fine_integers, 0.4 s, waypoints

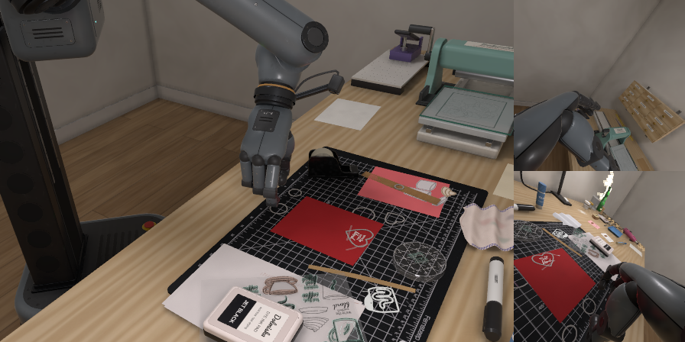R 414 -557 30, 2 -5 -100, -54 -84 3, 28, tips 17 15 110, 26 74 109, 6 44 75, -13 40 67. L 556 -14 399, 51 -79 -34, -81 -57 9, 96, tips 17 13 122, 29 -106 124, 6 -107 125, -18 -107 121. Camera 276 -1144 445, 16 84 -52, 98 -20 -2
41368,-55748,3043,29783,-8673,507,2772,1721,1474,10979,2646,7405,10879,560,4385,7515,-1309,4014,6713,55594,-1393,39884,19659,-9406,13015,9600,1683,1262,12196,2905,-10594,12350,560,-10686,12460,-1799,-10704,12098

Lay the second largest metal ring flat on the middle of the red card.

41582,-55946,857,29957,-8862,56,1795,1720,2152,10796,2631,7049,10887,560,4385,7415,-1309,4015,6594,55586,-1399,39872,19652,-9406,13014,9600,1683,1262,12196,2905,-10594,12350,560,-10686,12460,-1799,-10704,12098
